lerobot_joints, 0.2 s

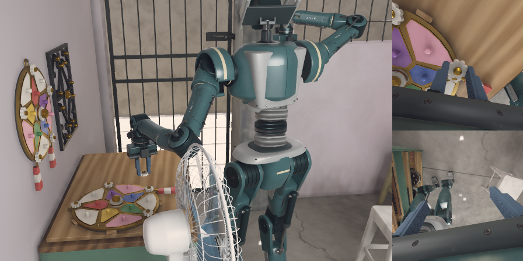R joints -2 113 32 128 -54 97 -132, 284 -304 455, 0 0 -100, 0 -100 0, 110. L joints -49 34 39 124 -130 91 -8, 169 463 93, 0 -1 -100, -3 -100 1, 30. Torso joints 491. Base. Camera -1118 867 753, 84 -42 -34, -45 -89 -1
{"right_j1.pos": -2.5, "right_j2.pos": 112.5, "right_j3.pos": 32.4, "right_j4.pos": 128.0, "right_j5.pos": -53.9, "right_j6.pos": 97.1, "right_j7.pos": -132.5, "right_grip.pos": 100, "left_j1.pos": -48.9, "left_j2.pos": 34.4, "left_j3.pos": 38.9, "left_j4.pos": 123.9, "left_j5.pos": -129.9, "left_j6.pos": 90.6, "left_j7.pos": -8.3, "left_grip.pos": 28, "t1.pos": 491.0, "forward.pos": 0.0, "left.pos": 0.0, "turn_left.pos": 0.0}

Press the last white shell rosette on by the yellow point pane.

{"right_j1.pos": -2.5, "right_j2.pos": 112.6, "right_j3.pos": 32.4, "right_j4.pos": 128.1, "right_j5.pos": -53.9, "right_j6.pos": 97.1, "right_j7.pos": -132.5, "right_grip.pos": 100, "left_j1.pos": -51.1, "left_j2.pos": 28.7, "left_j3.pos": 48.6, "left_j4.pos": 118.2, "left_j5.pos": -128.3, "left_j6.pos": 90.4, "left_j7.pos": -2.9, "left_grip.pos": 0, "t1.pos": 491.0, "forward.pos": 0.1, "left.pos": 0.0, "turn_left.pos": 0.0}
